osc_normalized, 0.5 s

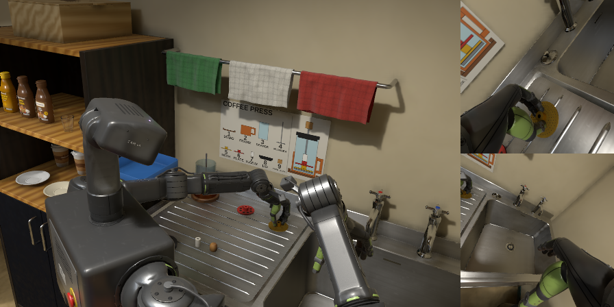R 438 -243 287, 0 0 -100, 100 0 0, 96, tips 15 -12 123, 21 106 124, 4 106 125, -13 107 122, -28 104 102. L 718 226 22, 0 0 -100, -100 -4 0, 13, tips 16 -31 124, 24 -60 125, 7 -58 125, -9 -40 59, -21 -39 54. Base. Camera -174 -671 832, 54 74 -40, 82 -57 4

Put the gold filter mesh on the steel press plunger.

[0.000, 0.000, 0.000, 0.000, 0.000, 0.000, -1.00, 0.000, 0.000, 0.000, 0.000, 0.000, 0.000, 0.000, 0.000, 0.000, 0.000, 0.000, 0.000, 0.000, 0.000, 0.000, -0.040, 0.058, 0.359, 0.001, -0.001, 0.026, 1.00, 0.000, 0.000, 0.000, 0.000, 0.000, 0.000, 0.000, 0.000, 0.000, -0.005, -0.005, -0.008, -0.002, -0.007, -0.005, 0.000, 0.000, 0.000]
